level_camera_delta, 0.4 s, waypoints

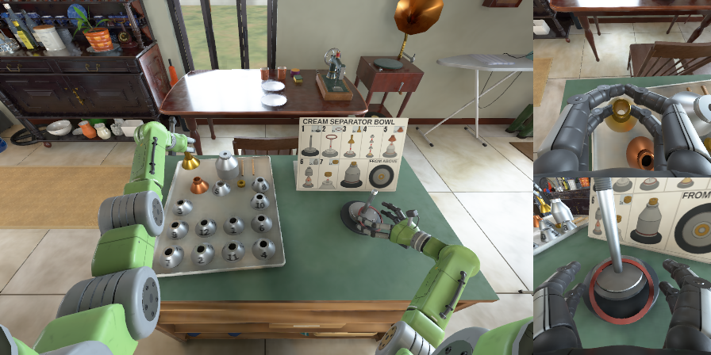R 382 658 448, -49 34 80, 86 7 50, 116, tips 18 -66 147, 18 65 146, -18 65 146, -18 -65 146. L -336 566 730, 5 70 71, 100 0 -7, 0, tips 18 8 142, 18 -3 141, -18 -17 146, -18 16 145. Base. Camera 710, 0 72 70, 100 0 0

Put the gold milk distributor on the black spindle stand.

R500500500501500501501i500500500m500500500r500500500 L500500500500500500504t500502500i500498500m500512495r500488495 B500500500
